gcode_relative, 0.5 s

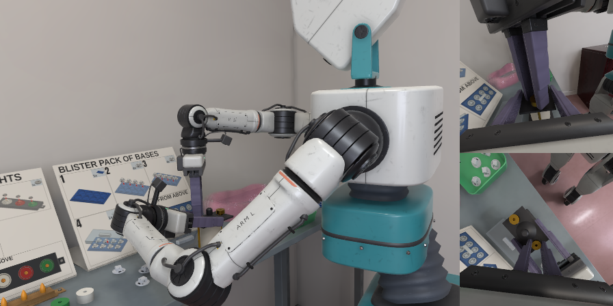R 485 50 129, 0 0 -100, -54 84 0, 24. L 479 13 107, -16 -95 -26, -99 17 0, 72. Base. Camera -132 840 439, 54 -83 -15, -84 -54 -4

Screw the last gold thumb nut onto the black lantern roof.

T1 G91 G1 X-0.1 Y0.2 Z-0.2 A0.0 B0.0 C-59.3 S9.8
T2 G91 G1 X0.0 Y0.0 Z0.0 A0.0 B0.0 C0.0 S61.6
